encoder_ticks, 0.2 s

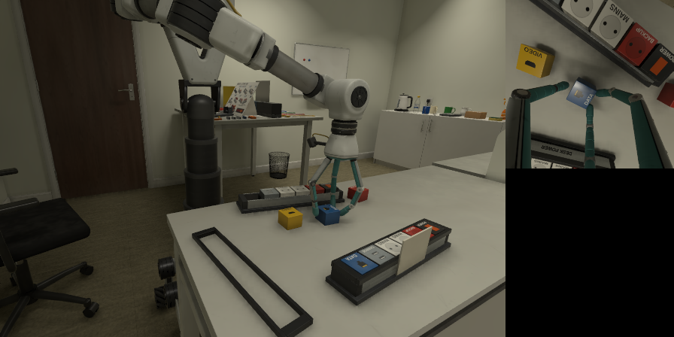R joints 76 -10 -114 73 81 -66 5, 490 219 31, 0 0 -100, 11 99 0, 50, tips 0 -54 199, 17 10 200, -17 10 200. Torso joints 427. Camera 964 -264 337, -85 43 -29, 44 90 2
2909,1929,756,2880,2968,1294,2101,50,0,-54,199,17,10,200,-17,10,200,427

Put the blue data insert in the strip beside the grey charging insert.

2909,1929,756,2880,2968,1294,2101,43,0,-42,199,17,10,200,-18,10,200,427
